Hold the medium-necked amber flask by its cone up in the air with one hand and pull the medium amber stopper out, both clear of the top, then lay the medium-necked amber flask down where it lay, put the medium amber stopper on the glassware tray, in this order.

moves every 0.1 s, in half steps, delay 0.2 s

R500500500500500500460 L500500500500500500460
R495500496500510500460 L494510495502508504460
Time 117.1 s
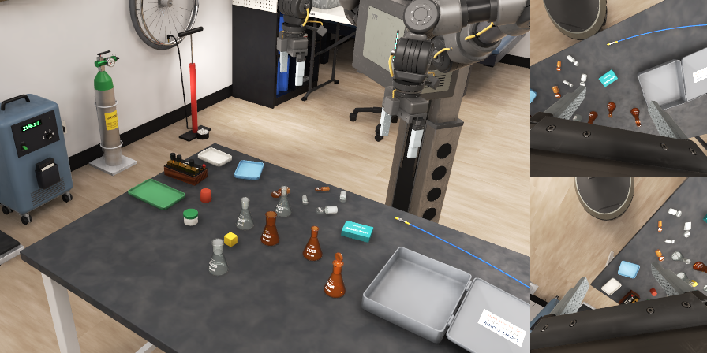C531 R522637625500600500535500406110e539537684 L583641526500600500535500406110e643555526

R489498492497524500460 L484524485504522511460
R484498485494536501460 L471542473507536518460
R481498483494542501460 L463554462506546525464
R481498483494542501460 L460560460501552531500
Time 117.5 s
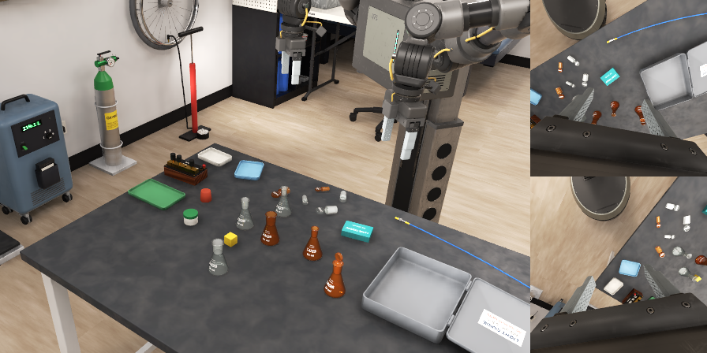C531 R521637624500600498522498403071e537538684 L580646523494600503523504403070e644560523

R481498483494542501500 L459558461495554534500
R481498483494540501500 L462554464487554533500
R479500484496540499500e471524498 L462552464482552534500
R479500484496540499500e471526498 L464550465476548535500
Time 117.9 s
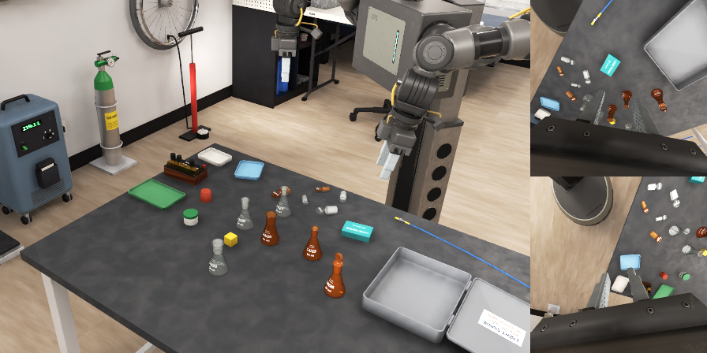C531 R516637620498600495491495401031e534541684 L571658514473596506482501402048e649574518

R481502483494542498500e477524497 L464548465472546534500
R482504481494542498500 L468544466466544532500
R481502483494540498500 L471542468461542528500e532580494
R481502483494540498500 L472540471456540524500e524556498
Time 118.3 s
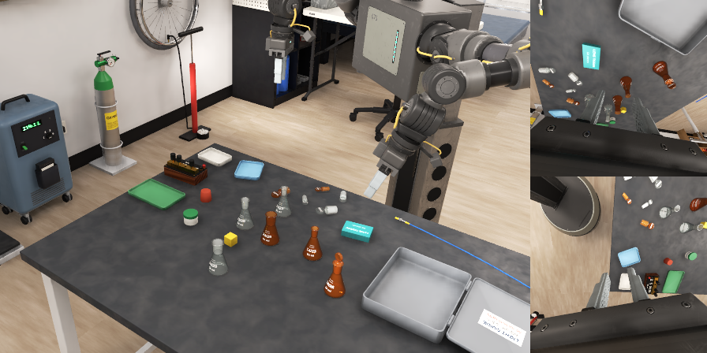C531 R512637616498600492463492407031e529545683 L565668507454589500455476414048e656590515

R481504483494540498500 L472536471453536522500e514526501
R479506481494540498500 L473534472451532518500
R479506481494540498500 L476530472448530516500
R479506481494542498500 L481530473444528510500
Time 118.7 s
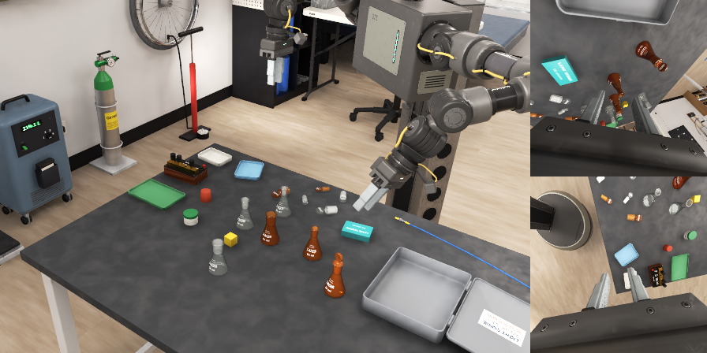C531 R509638613497599489442489419031e527549682 L560674502442581488443450435048e659598514

R481506483494542498500 L482528474442526506500
R481508483494540495500 L484526478442524504500
R480508480494540495500 L486524479442522501500
R479510481494540495500 L487522480441518498500
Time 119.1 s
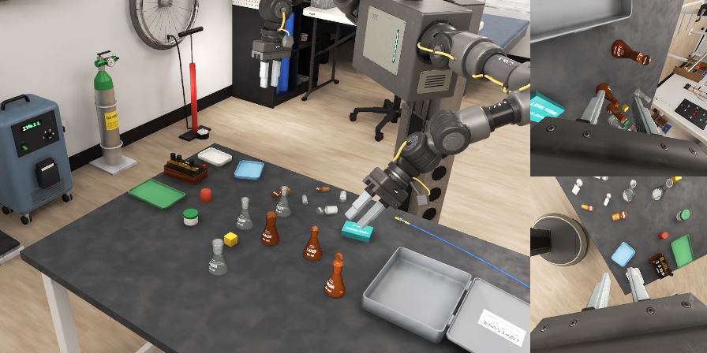C531 R505639610496599486422488439031e524553680 L557680497435570471437429470048e660604514

R480508480492540497500 L489522479440516492500
R479510481492540497500 L492522481441514488500
R480510480494540495500 L492518481441512485500
R480512480492540494500 L492516484441510482500
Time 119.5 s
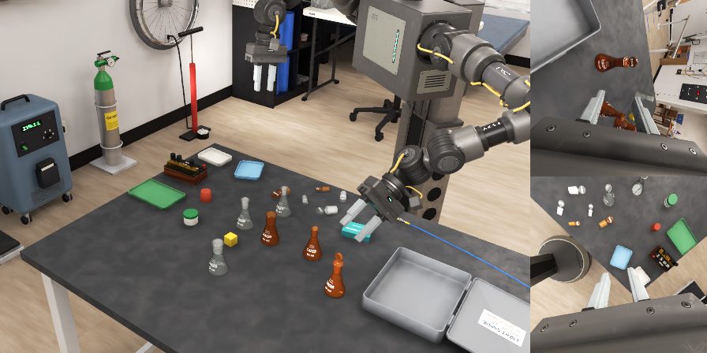C531 R501641605494598483407489466031e522558678 L554685493434557452431428511048e660617515

R479512481492540494500 L494516485440506480500
R479512481492540494500 L495516486443504476500
R480512480492540494500 L497514488443502472500
R480514480493540492500 L498512486445502470500
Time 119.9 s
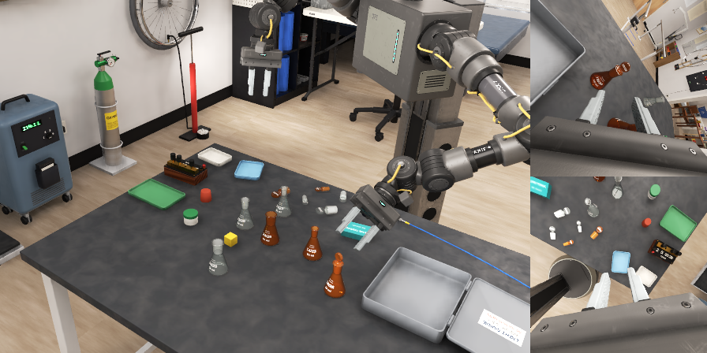C531 R497644602494598480401492490031e520563676 L553688490438546436424446536048e659634519

R479516479493540492500 L500512487445498466500
R479516479493538492500 L500510490447496464500
R479516479492540494500 L499510492448494463500
R484512485494530495500 L500504493460496470500
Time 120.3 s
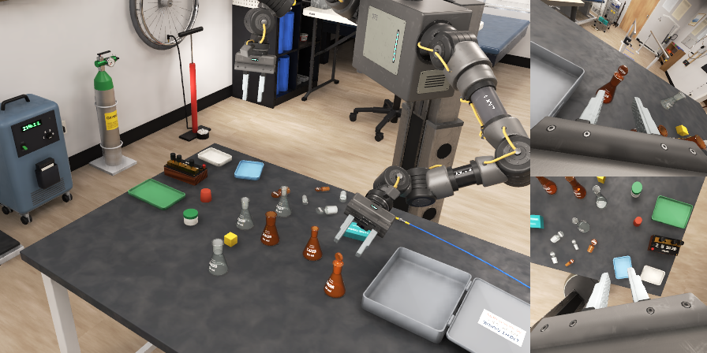C531 R493646597493597477402497517031e519569673 L553691488447534422415480549048e653653525

L500500497478496483500
hold
hold
L501498498499500502500
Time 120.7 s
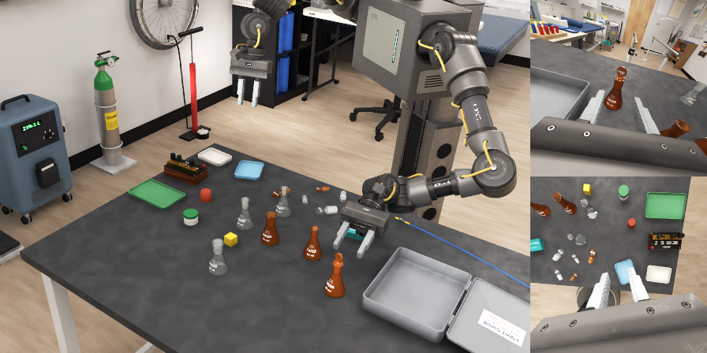C531 R491648595492597476405500530031e519572672 L553692487453526416413500549048e647662530

hold
hold
L494512491
L489526479
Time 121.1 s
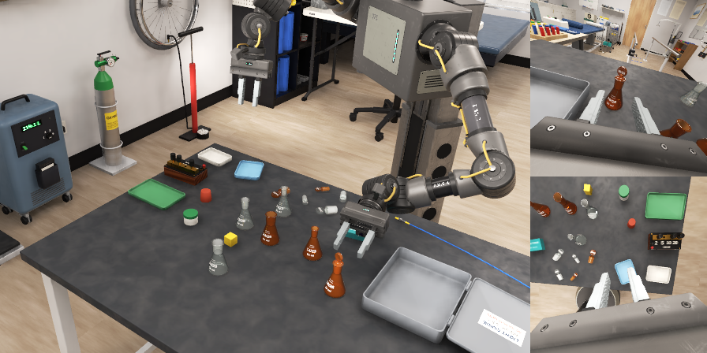C531 R491648595492597476405500530031e519572672 L554692487453526416413500549048e647662530

L477536457
L468538443
L466530439
L470520447
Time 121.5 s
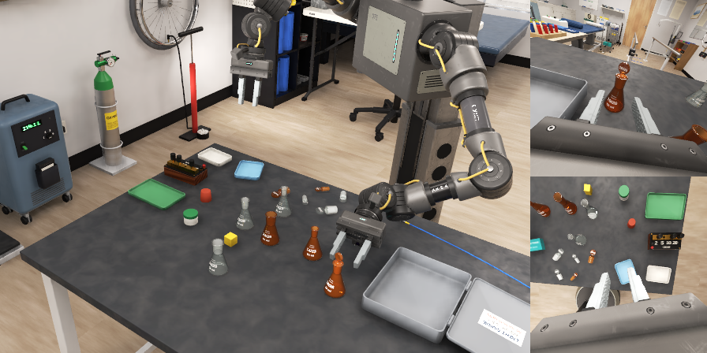C531 R491648595492597476405500530031e518572672 L549698478453525415413500549048e644663530

L479512461502502501500
L485508473
L492504487
hold
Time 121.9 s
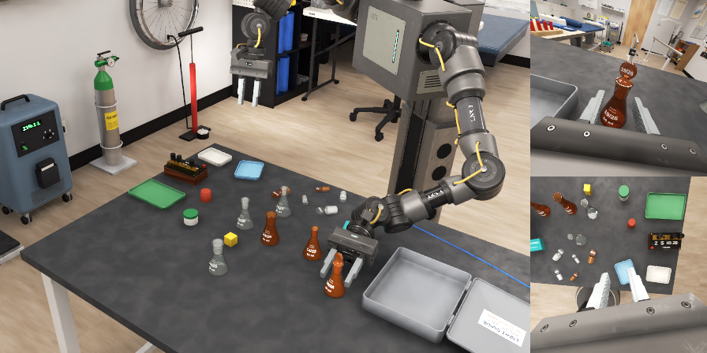C531 R491648595492597476405500530031e518572672 L545701471452526416413500549048e640663530

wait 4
L500500500500500500497
hold
hold
hold
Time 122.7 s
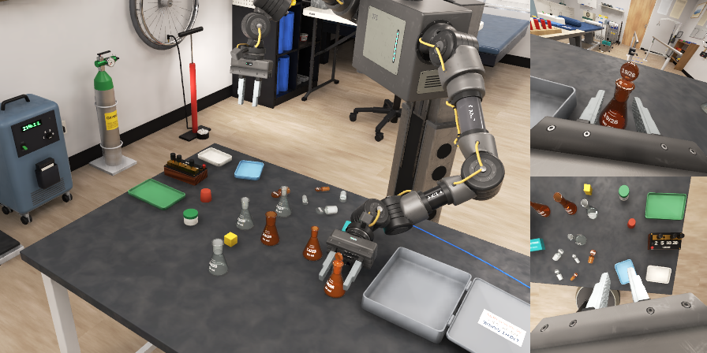C531 R491648595492597476405500530031e519572672 L545701470452526416413499549048e640663530

L500498500500500500497
hold
L500498500500500500497
hold
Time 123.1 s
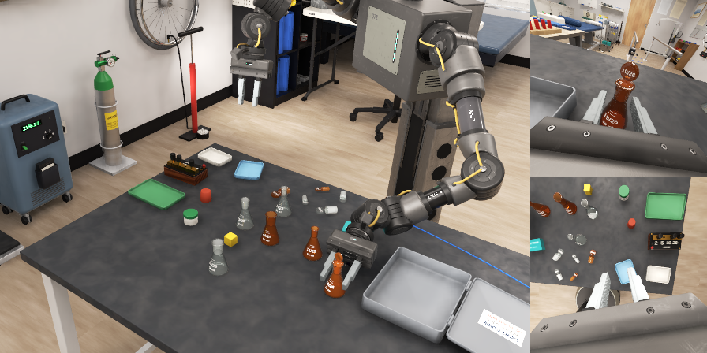C531 R491648595492597476405500530031e519572672 L544701470452526416413499549042e640663530

L500500500500500500497
hold
L500500500500500500497
hold
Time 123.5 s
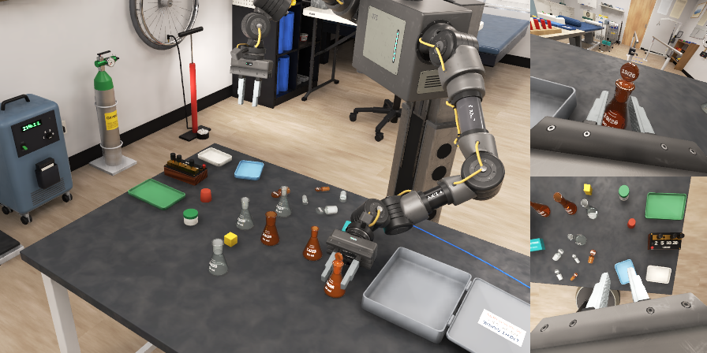C531 R491648595492597476405500530031e519572672 L544701470452526416413500549036e640663530

L500498503500500500497
hold
L500490500
L500474500
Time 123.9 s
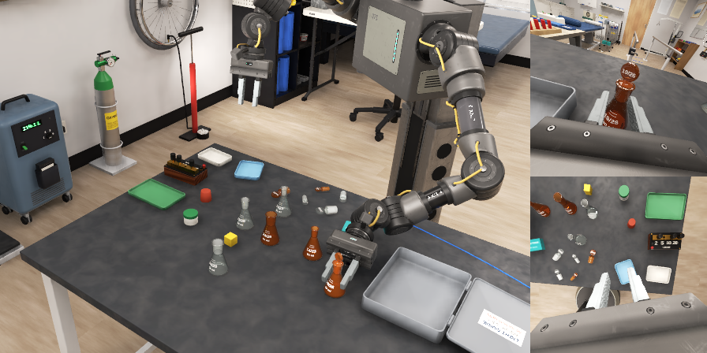C531 R491648595492597476405500530031e519572672 L544701470452526416413499549034e640663530

L499452502498500499500
L499432504
L495414514500504500500
L485402529500514500500
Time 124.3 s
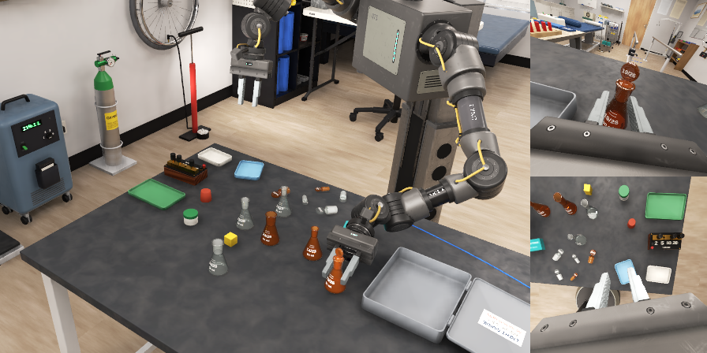C531 R491648595492597476405500530031e519572672 L544695470452526416413500549034e642659527

L473408552500522500500
L459424577500530500500
L450448595500532500500
R497500500 L446464604500532500500
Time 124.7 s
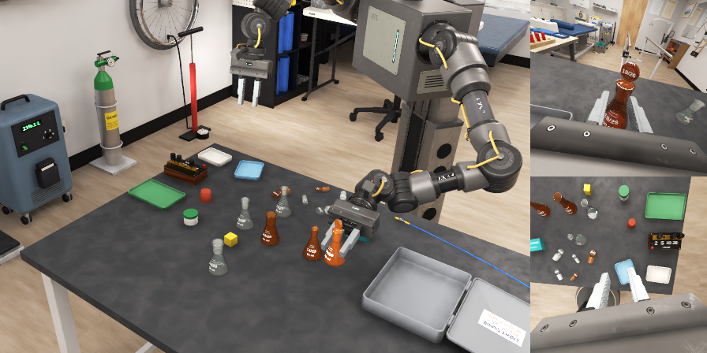C531 R491648595492597476405500530031e519572672 L541678477444526421418500558034e646650522

L446480610500530500500
L446488610500528500500
L445494612500528500500
L445496612500526500500
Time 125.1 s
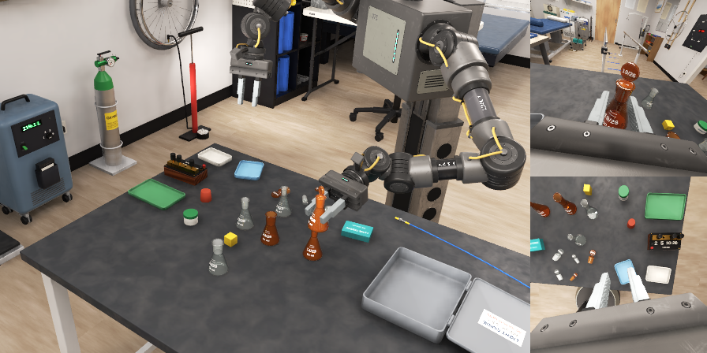C531 R491648595492597476405500530031e519572671 L531671497430526434432500573034e644652523

L447500613500524500500
L448500611500522503500
L449502610500520503500
L449502610500520500500
